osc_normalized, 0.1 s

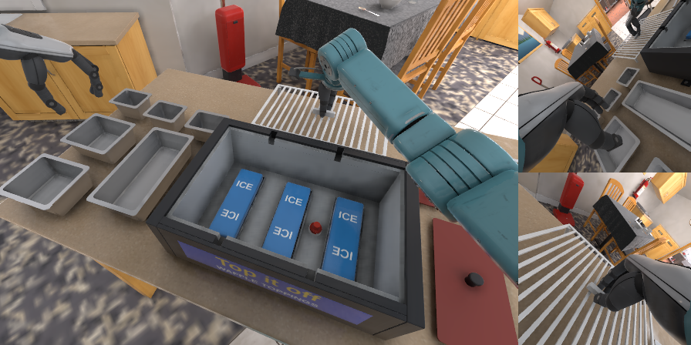R 742 -174 51, 0 0 -100, 94 -35 0, 5, tips 15 36 124, 21 56 126, 4 56 125. L 597 350 184, 0 0 -100, -82 58 0, 57, tips 15 -11 124, 21 -83 126, 4 -83 126. Base. Head 0 50. Camera 183 0 456, 64 0 -77, 0 -100 0

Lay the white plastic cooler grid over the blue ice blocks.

[-0.018, 0.005, 0.120, 0.000, 0.000, 0.000, 1.00, 0.000, 0.000, 0.000, 0.000, 0.000, 0.000, 0.000, 0.000, 0.000, 0.000, 0.000, 0.000, 0.000, 0.000, 0.000, -0.20, 0.000, 0.000, 0.000, 0.000, 0.000, 0.000, 0.000, 0.000, 0.000, 0.000, 0.000, 0.000, 0.000, 0.000]
